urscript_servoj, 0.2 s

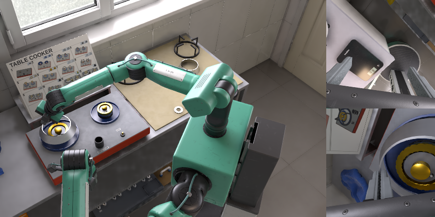R joints 92 8 -103 58 -105 60 -38, 829 -11 155, 49 4 -87, -87 -7 -49, 3. L joints 101 70 -77 130 -72 105 -117, 406 312 322, 0 0 -100, 0 -100 0, 110. Torso joints 615. Base. Camera -18 764 1428, 22 -63 -75, -93 -36 3
servoj([1.5972, 0.1342, -1.7964, 1.0066, -1.8370, 1.0503, -0.6559]) # right
rq_move(248) # right
servoj([1.7608, 1.2148, -1.3410, 2.2676, -1.2532, 1.8363, -2.0389]) # left
rq_move(0) # left
set_torso([0.615])
set_base([0.000, 0.000, 0.0000])

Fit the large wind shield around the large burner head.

servoj([1.5755, 0.1285, -1.8054, 0.9956, -1.8518, 1.0300, -0.6509]) # right
rq_move(254) # right
servoj([1.7607, 1.2163, -1.3407, 2.2684, -1.2528, 1.8357, -2.0397]) # left
set_base([0.000, 0.000, -0.0002])
